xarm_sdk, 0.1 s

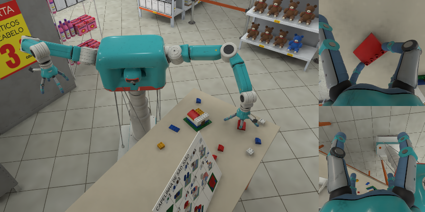R 327 -393 326, 0 0 -100, -70 71 0, 126, tips 0 -73 123, 72 0 123, 0 72 123, -72 0 123. L 383 650 20, 1 1 -100, 95 -32 0, 56, tips 0 35 115, 96 0 109, 0 -34 114, -93 0 111. Base. Camera 1345 169 1137, -71 -1 -70, 2 100 -3
right.set_servo_cartesian([326.8, -393.5, 325.8, 179.7, 0.1, -135.3])
right.set_gripper_position(850)
right.move_thumb(0.0, -72.6, 123.2)
right.move_index(72.4, 0.0, 123.3)
right.move_middle(0.0, 72.4, 123.3)
right.move_ring(-72.4, 0.0, 123.3)
left.set_servo_cartesian([383.3, 649.8, 19.8, 179.8, -0.5, 71.4])
left.set_gripper_position(378)
left.move_thumb(0.0, 35.2, 115.1)
left.move_index(95.8, 0.0, 109.0)
left.move_middle(0.0, -34.2, 113.6)
left.move_ring(-93.2, 0.0, 111.2)
base.move(0.0, 0.0, 0.0)

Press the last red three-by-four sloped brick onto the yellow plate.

right.move_index(72.3, 0.0, 123.3)
right.move_middle(0.0, 72.3, 123.3)
right.move_ring(-72.3, 0.0, 123.3)
left.set_servo_cartesian([383.6, 650.3, 16.0, 179.9, -0.5, 71.4])
left.set_gripper_position(278)
left.move_thumb(0.0, 32.5, 117.4)
left.move_index(93.8, 0.0, 110.4)
left.move_middle(0.0, -28.5, 114.1)
left.move_ring(-94.2, 0.0, 110.2)
base.move(-0.2, 0.0, 0.0)
